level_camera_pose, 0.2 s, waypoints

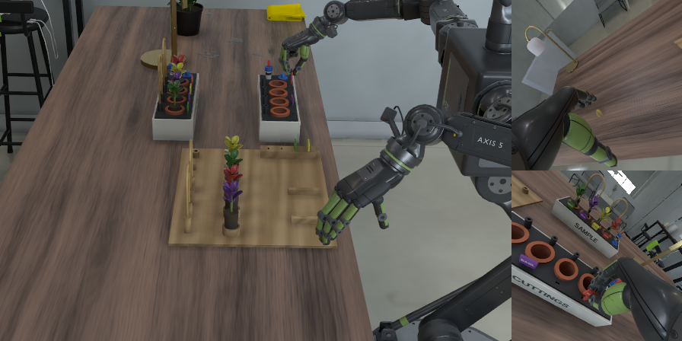R 135 890 2215, -11 99 2, -99 -11 -1, 0, tips 14 38 124, 24 52 125, 7 53 125, -10 43 56, -22 42 51. L 193 749 1145, -1 100 0, 96 0 28, 96, tips 15 12 123, 21 -106 124, 4 -106 125, -13 -107 122, -28 -104 102. Base. Camera 1008, 1 49 87, 100 -3 0
R534722804489599502401489499000t500500500i500500500m500500500r500500500l500500500 L548687536499600500596500528096t500500500i500500500m500500500r500500500l500500500 B500500500

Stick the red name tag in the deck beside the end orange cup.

Rt501510497i499495498m499494497l501499501 L548687536500600500596500528096
